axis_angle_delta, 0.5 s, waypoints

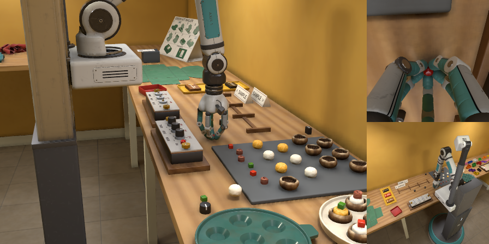R 419 -9 17, 0 0 -100, -50 86 0, 14, tips 0 -14 147, 15 -5 147, 9 13 147, -9 12 147, -15 -5 147. Base. Camera -33 -1287 528, 25 91 -32, 96 -26 -1

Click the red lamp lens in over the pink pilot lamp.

position: 0.0 0.0 0.8; rotation: -0.98 0.18 0.03 0.4; gripper: 0.0; thumb: 0.0 1.0 -0.4; index: -1.2 0.4 -0.5; middle: -0.7 -1.0 -0.5; ring: 0.8 -1.1 -0.6; little: 1.1 0.3 -0.5
base: 0.0 0.0 0.0
